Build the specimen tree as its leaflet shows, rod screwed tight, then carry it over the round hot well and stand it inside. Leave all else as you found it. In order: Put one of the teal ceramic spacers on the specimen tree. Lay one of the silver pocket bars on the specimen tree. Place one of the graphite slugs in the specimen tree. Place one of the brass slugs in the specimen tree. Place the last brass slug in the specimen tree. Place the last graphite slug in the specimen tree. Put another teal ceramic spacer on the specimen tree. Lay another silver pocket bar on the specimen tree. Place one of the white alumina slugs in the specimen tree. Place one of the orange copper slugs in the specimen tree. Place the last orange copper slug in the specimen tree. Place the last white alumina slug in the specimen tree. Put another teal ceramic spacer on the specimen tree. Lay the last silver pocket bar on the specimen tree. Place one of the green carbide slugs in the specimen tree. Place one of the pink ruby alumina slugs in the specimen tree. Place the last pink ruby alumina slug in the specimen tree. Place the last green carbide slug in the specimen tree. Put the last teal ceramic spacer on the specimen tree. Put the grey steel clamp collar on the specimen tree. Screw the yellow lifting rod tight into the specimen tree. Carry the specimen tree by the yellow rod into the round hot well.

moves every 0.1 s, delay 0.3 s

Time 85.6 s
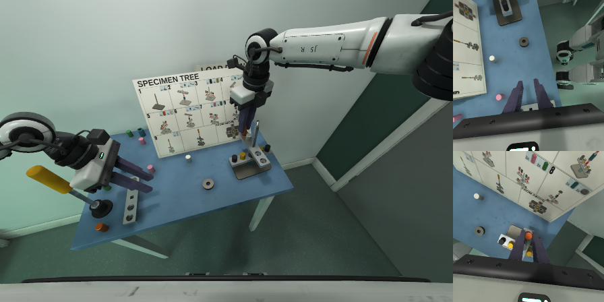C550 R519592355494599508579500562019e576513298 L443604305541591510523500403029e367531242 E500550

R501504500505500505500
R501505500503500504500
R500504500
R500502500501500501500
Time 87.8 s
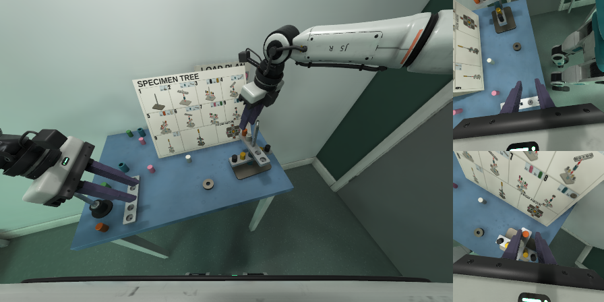C550 R522587357482597519575501566036e589511294 L439592292547588511522501402035e365534222 E500550

R507505506503495503500 L468507482500501492500
R502505503 L472524491500501492500
R501504501 L476540500501501493500
R500502500 L481547505501501494500e499503503
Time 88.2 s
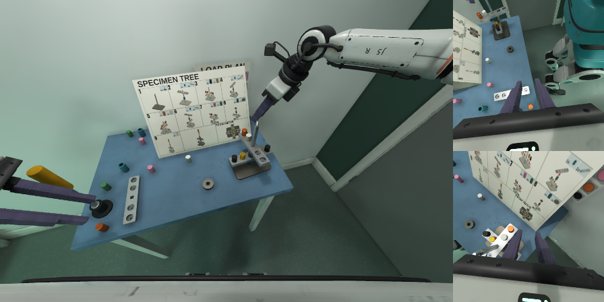C550 R531585364468591525562500578036e601516290 L424584277558580513520501402035e371546196 E500550

L487548507500500496500e496503509
L493539507500500498500e496503509
L497525504e497500507
L499513502
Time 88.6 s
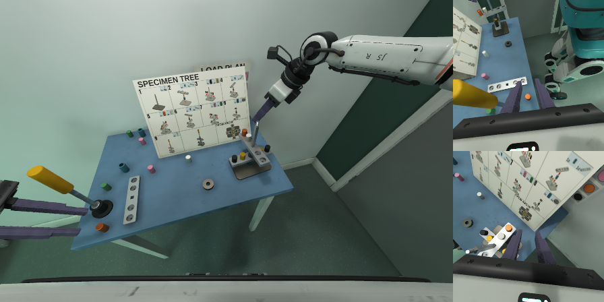C550 R532587365466591525560500580036e602518290 L414599276568572513519500402035e373548192 E500550

L500506501
L500502501500499500500
hold
hold
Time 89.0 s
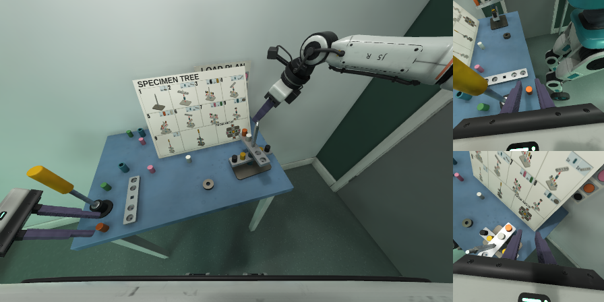C550 R532587365466591525561500580036e602518290 L412611278570571513518500402035e372548196 E500550

L499509500
L499517501
L499516501
L499511500
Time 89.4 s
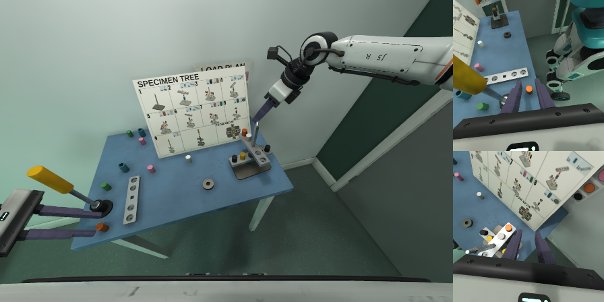C550 R532587365466591525561500580036e602518290 L412612278570571513519500402035e372548196 E500550

L500507500e498495502
Le497492503
hold
L500500500
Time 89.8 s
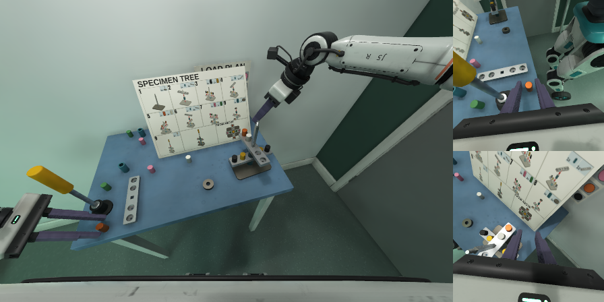C550 R532587365466591525561500580036e602518290 L412618278570570513519500402035e371548198 E500550

hold
hold
L500500500500500500477
hold
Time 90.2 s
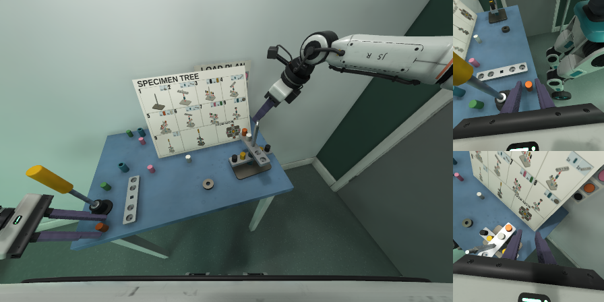C550 R532586365466591525561500580036e602517290 L412619278570571513519500402035e370545199 E500550

hold
hold
hold
hold
L500499500500500500493
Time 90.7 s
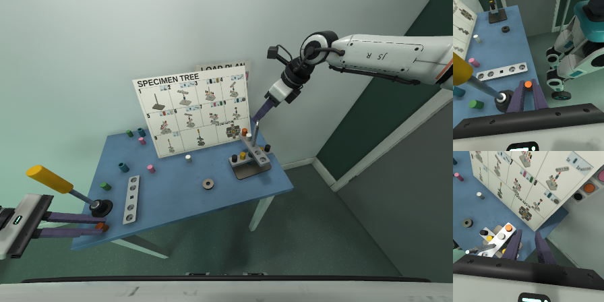C550 R532586365466591525561500580036e602517290 L412619278570571513519500402019e370545199 E500550

L500493500500500500504
L500484498500500501500
L499472493500500503500
L499462488499500505500
L505456488498500506500e508499482
L513453491498501506500e505501489
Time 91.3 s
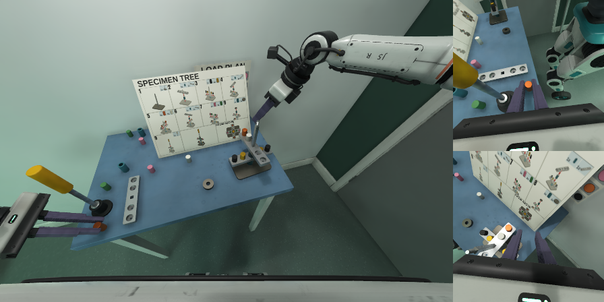C550 R532587365466591525561500580036e602517290 L412615278569571514519500402019e371545197 E500550

L524455499498501505500
L534460506498500504500
L542465513499500502500
L546471517500501501500
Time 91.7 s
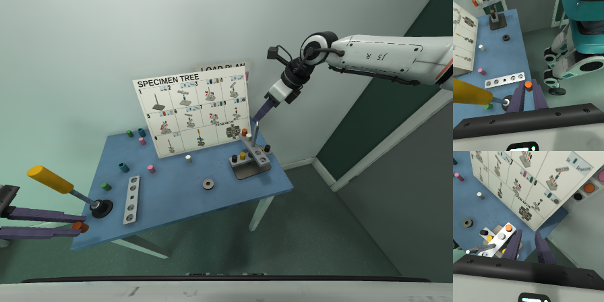C550 R532587365466591525561500580036e602518290 L414597273562578513520501402019e374545190 E500550

L549477520
L551482523
L552487524500501498500
L552490525
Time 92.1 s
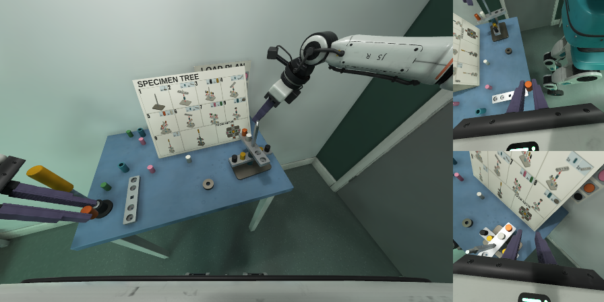C550 R532587365467591525561500580036e602518290 L431581278557582511519500402019e369540201 E500550

L552492525
L552495526501501499500e511477565
L553497526e518477565
L552499527e526480563
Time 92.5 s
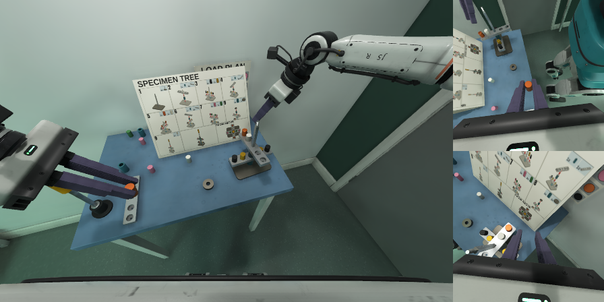C550 R532587365467591525561500579036e602517290 L454575288557581509518499402019e365532228 E500550

L553502526501500499500e531483559
L553503525
L552505525501501499500
L552506525
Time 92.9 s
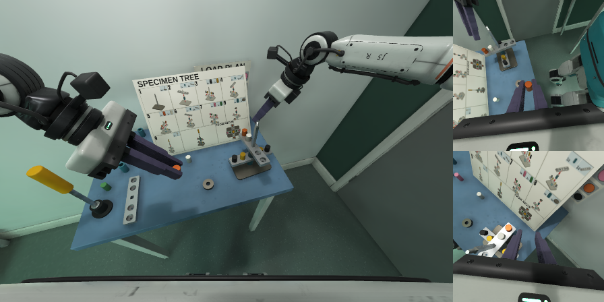C550 R532587365467591525561500579036e602517290 L478573299557581509516499401019e373522257 E500550

L553508525
L553510524501500499500e549498536
L552514523500501499500e550500531
L550516522
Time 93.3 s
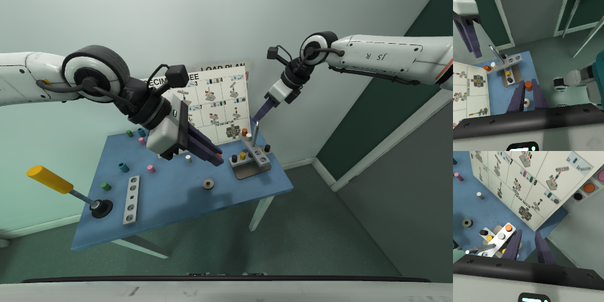C550 R532587365467591525561500579036e602517290 L501576309558581507515499401019e391518281 E500550

L543518518501500500500
L533519514
L519516510
L507512506
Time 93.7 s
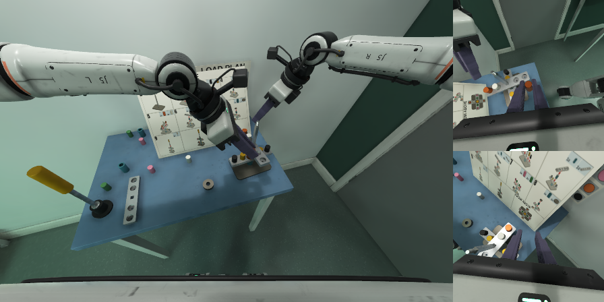C550 R532587365467591525561500579036e602518290 L525581318558581506513498401019e413518295 E500550

L501508503
L500504502
hold
hold
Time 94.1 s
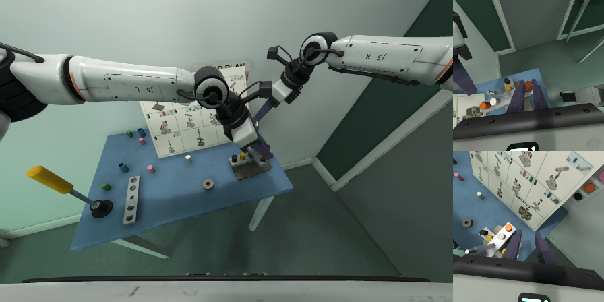C550 R532587365466591525561500580036e602518290 L535588322558581506513498401019e423522299 E500550

hold
L500504501501501500500
L500508501
L500508500
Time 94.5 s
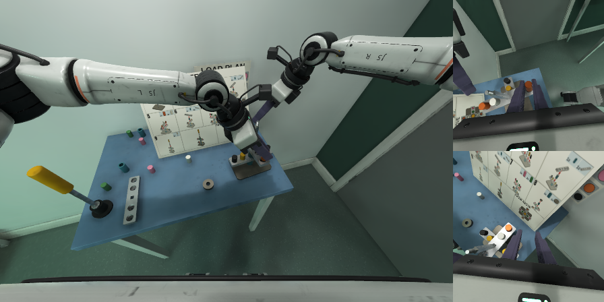C550 R532587365466591525561500580036e602518290 L535589322558581507513499401019e424522299 E500550

L500505500500500499500
L501503500
L502502501
L501502500501500496500
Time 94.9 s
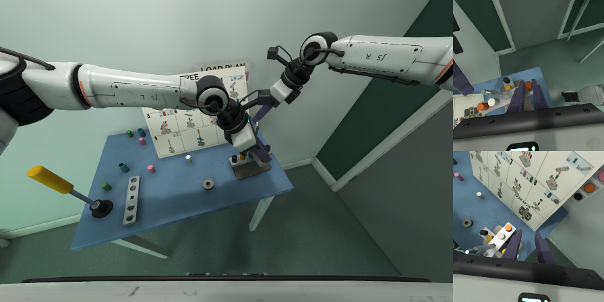C550 R532587365466591525561500580036e602518290 L535592323559581507512500401019e424524299 E500550

L499503500502500492500
L497505500504500492500
L497506499505500494500
L499504499504501496500
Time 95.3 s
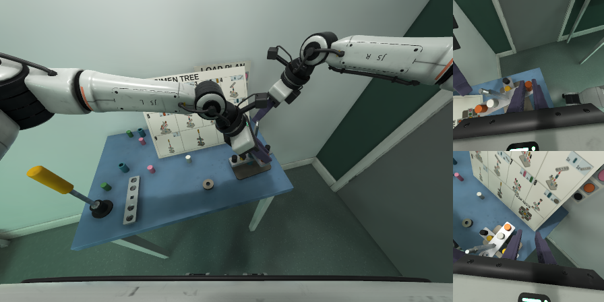C550 R532587365466591525561500580036e602518290 L535593323562578508512500401019e423525299 E500550

L499503499502501498500
hold
hold
hold
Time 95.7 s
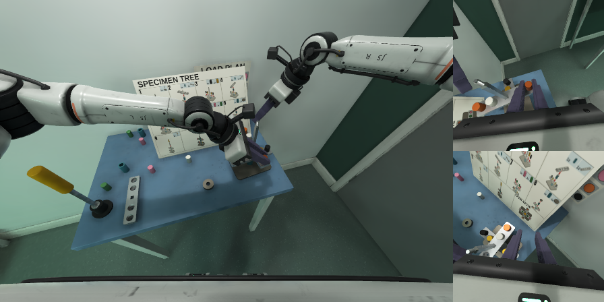C550 R532587365466591525561500580036e602518290 L535595322569571512512505401019e417529298 E500550

L500501500500500500522
hold
hold
hold
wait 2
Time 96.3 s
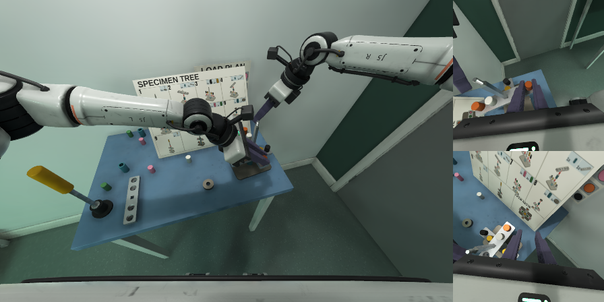C550 R532587365466591525561500580036e602518290 L534595322569571512512506401019e416530298 E500550

R499498500 L497496499
R497495499 L489491499
R491494496 L479487499500499500500
R482496493500499500500 L472487499500498501500
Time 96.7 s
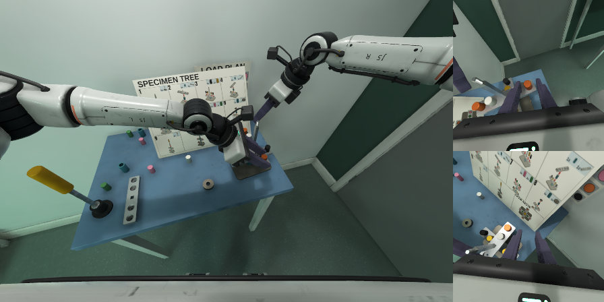C550 R532587365466591525561500580036e602518290 L534595322569571512512505401041e416530298 E500550

R473499490500498500500 L463489500499497501500e471489484
R466502488500498500500 L452494502499495502500
R462506486500498500500 L443498504499492503500
R460509485501498500500e479494508 L440501505498490504500
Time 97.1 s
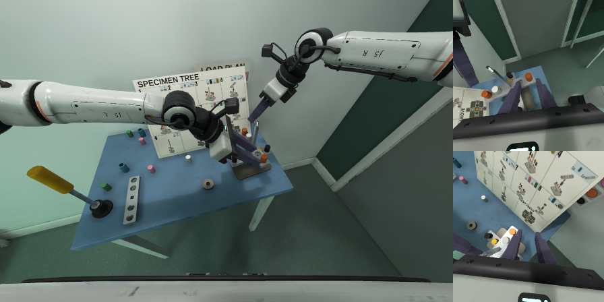C550 R526585363466591525560500580036e600516291 L524590322568572514514506401041e408527294 E500550

R461511485500498500500e476496509 L441503507498489504500
R462512486500498500500 L441505508498489505500
R462515486500498500500 L441506510498488505500
R463516486500498500500 L441507512497488504500
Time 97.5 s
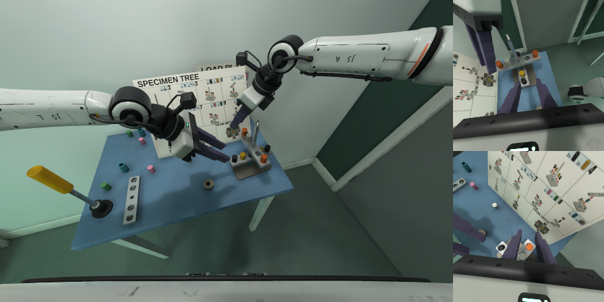C550 R509588356466591524557500582036e592514294 L499589324563575521527505404041e391524282 E500550

R463517487500497501500 L441508514497489504500e480503470
R463518488500497501500 L442508516497489504500e485501474
R463518489500497500500 L443508518497489504500e489502479
R463519488500497500500 L444508521497488504500
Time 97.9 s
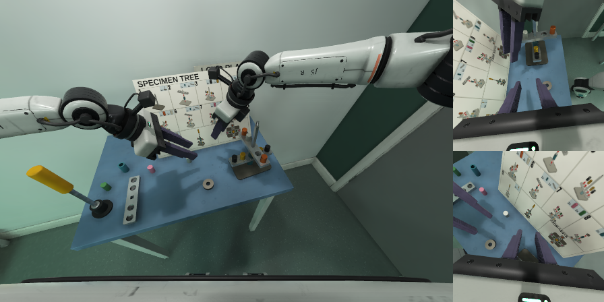C550 R492594350465591523555500584036e581515298 L472592329554579529543503410041e377526267 E500550

R464518490 L445510523497488504500
R467518491501499500500 L447510526497488504500
R472516493 L449510530497487503500
R479515495500499501500 L451510533497487503500
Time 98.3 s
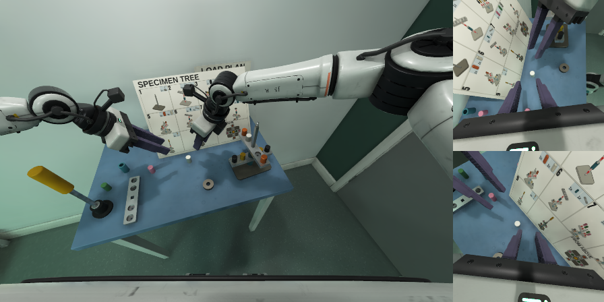C550 R475603345464591521551500586036e567520301 L447596337544583534558502419041e372527256 E500550

R488513497 L454510536496486504500e509496518
R495510499500500500500 L458510540496485504500
R499505500 L462510545496485503500
R500502500 L466512547497485502500
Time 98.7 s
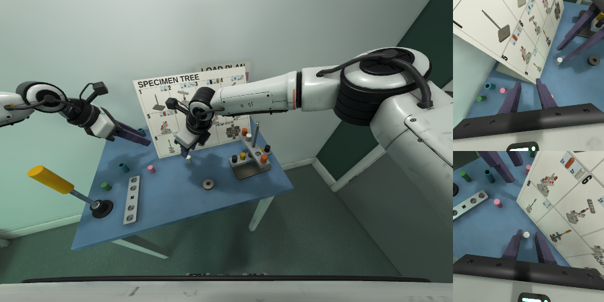C550 R464610342463591521550500587036e556525302 L424600351533587537573501432041e372529257 E500550

L473513546498487502500
L481513540499490502500
R500500500 L489513530500494501500
L495512516501497501500
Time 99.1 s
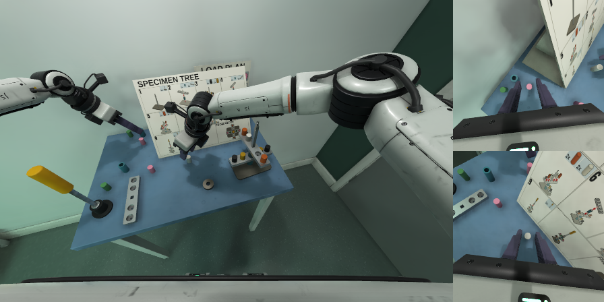C550 R464612342464591521550500587036e554526301 L408605370522590537586499449041e380529270 E500550

L498508506
L499504502
hold
L501501501
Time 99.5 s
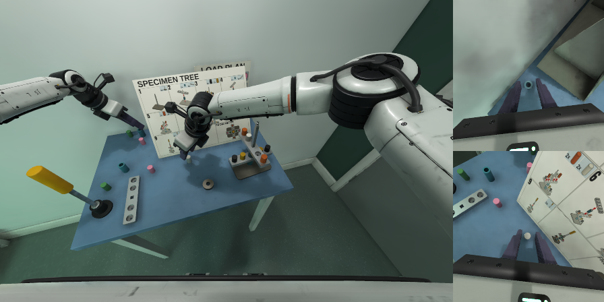C550 R464612342464591521550500587036e554527301 L403610381519591538590500456041e390533282 E500550

hold
hold
R500509500
R500517500
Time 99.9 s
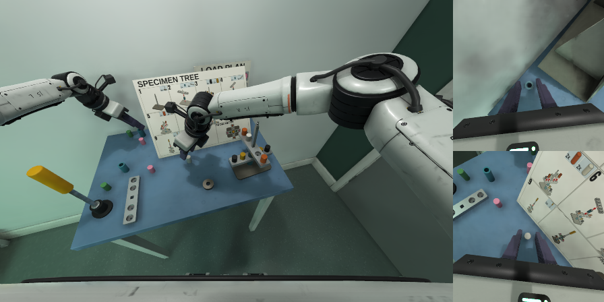C550 R464612342464591521550500587036e554527301 L403611381518591538590500456041e390534282 E500550

R499516499
R500511500
R500507500
R500503500
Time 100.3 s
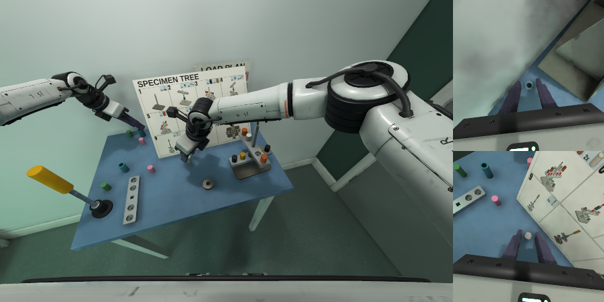C550 R463617342464591521550500587036e554529301 L403611381518591538590500456041e390534282 E500550

hold
hold
hold
R500500500500500500477
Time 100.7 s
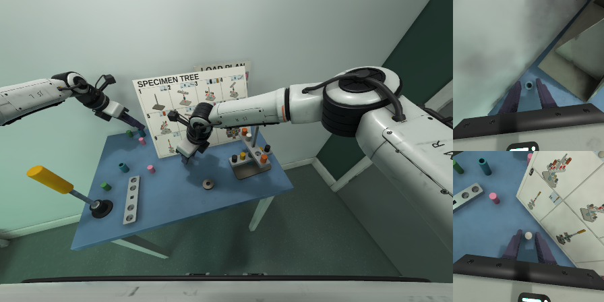C550 R463620342464591521550500587036e553531302 L403611381518591538590500456041e390534282 E500550

hold
hold
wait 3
R500496500
R500488500500500500493
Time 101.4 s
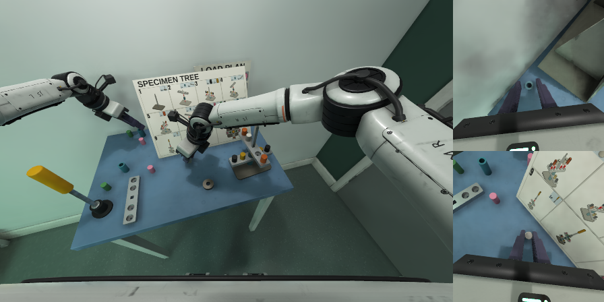C550 R463620342464591521550500587019e553531302 L403611381518591538590500456041e390534282 E500550

R506479498500502500504
R515473494499505499500
R526470490499508498500e521466497
R536470485498512497500
R543472482497514497500
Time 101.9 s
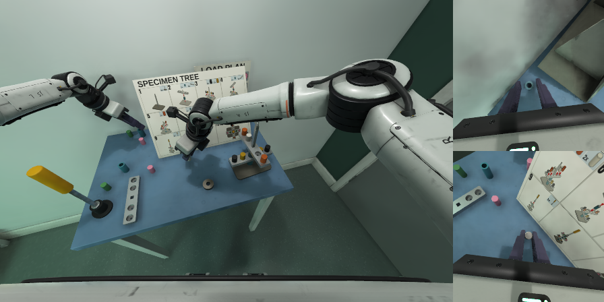C550 R464614341464591522551500586018e555527302 L403611381518591538590500456041e390534282 E500550

R546476481497514497500
R548480481496514497500
R551483483496514497500
R553485486496514497500e535479483
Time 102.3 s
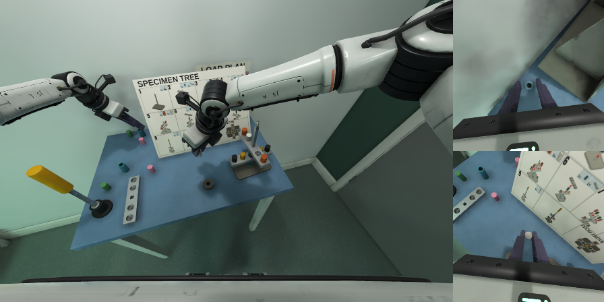C550 R479601335470592525565500576018e567511299 L403611381518591538590500456041e390534282 E500550

R553486490496514497500
R553487496496513497500
R551489503496511497500
R544492507496508498500
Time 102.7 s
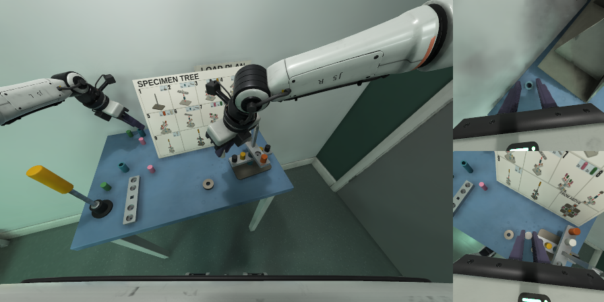C550 R501593328479594527579500561018e583501292 L403611381518591538590500456041e390534282 E500550

R534496509
R522501509499501499500
R510505505
R503506502e498499501
